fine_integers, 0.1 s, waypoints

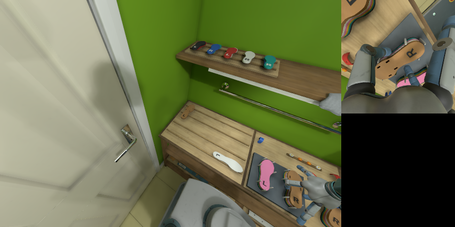R 392 -274 829, 9 0 -100, -3 100 0, 56, tips 0 -37 157, 123 0 139, 0 37 157, -123 0 138. Base. Camera 4 205 1495, 53 35 -77, 55 -83 0
39219,-27374,82886,-456,30497,9,5553,0,-3739,15736,12298,0,13913,0,3713,15724,-12348,0,13825,0,0,0

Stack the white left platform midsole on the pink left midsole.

38983,-22766,85822,3054,30487,110,5447,0,-3657,15742,12388,0,13823,0,3728,15717,-12313,0,13859,12,0,-6
